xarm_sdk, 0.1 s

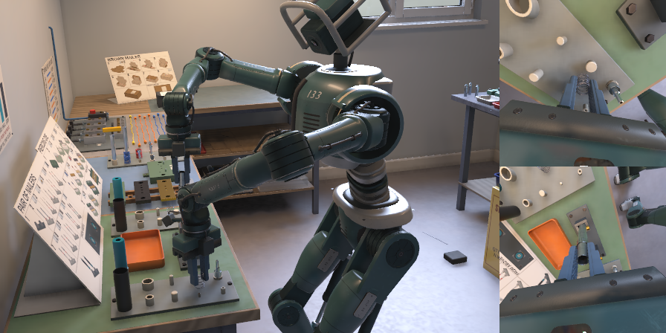R 461 -51 976, 0 0 -100, -98 19 0, 18. L 459 210 814, 0 0 -100, -86 -51 0, 21. Base. Camera 581 1391 1498, -20 -92 -33, -98 22 -3
right.set_servo_cartesian([461.4, -51.0, 975.6, -180.0, 0.1, -100.7])
right.set_gripper_position(137)
left.set_servo_cartesian([459.2, 209.6, 814.0, -179.9, 0.0, -59.5])
left.set_gripper_position(163)
base.move(0.0, 0.0, 0.0)

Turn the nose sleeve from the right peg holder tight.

right.set_servo_cartesian([461.4, -50.8, 975.6, -180.0, 0.1, -98.4])
right.set_gripper_position(91)
left.set_servo_cartesian([459.2, 209.7, 813.9, -179.9, 0.0, -59.5])
left.set_gripper_position(0)
